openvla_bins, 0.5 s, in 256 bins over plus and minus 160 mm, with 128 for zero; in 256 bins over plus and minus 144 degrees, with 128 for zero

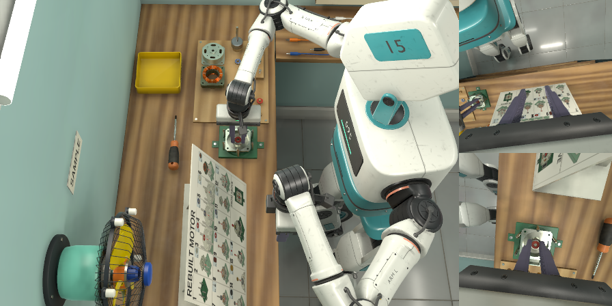R 27 -46 1761, 0 46 89, -100 -2 2, 20. L 127 179 1366, 0 46 89, -2 89 -46, 51. Base. Camera 1578, -1 -46 -89

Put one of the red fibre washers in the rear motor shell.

128 129 130 128 128 128 71 128 128 128 128 128 128 101 128 128 128
